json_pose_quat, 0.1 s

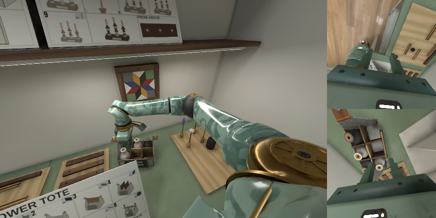R 506 -185 991, 1 -2 -100, -78 62 -1, 42. L 451 477 1059, 0 0 -100, 96 -29 0, 50. Base. Head -42 34. Camera 110 -59 1462, 62 -55 -56, -67 -74 0
{"right": {"position": [0.506, -0.185, 0.991], "rotation": [0.001, 0.436, -0.900, 0.008], "gripper": 0.042}, "left": {"position": [0.451, 0.477, 1.059], "rotation": [0.001, 0.803, 0.596, -0.002], "gripper": 0.050}, "base": [0.000, 0.000, 0.000], "head": [-0.732, 0.594]}

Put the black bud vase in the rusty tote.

{"right": {"position": [0.469, -0.225, 1.002], "rotation": [0.003, 0.432, -0.902, 0.004]}, "left": {"position": [0.450, 0.477, 1.059], "rotation": [0.001, 0.803, 0.596, -0.001]}, "head": [-0.729, 0.594]}
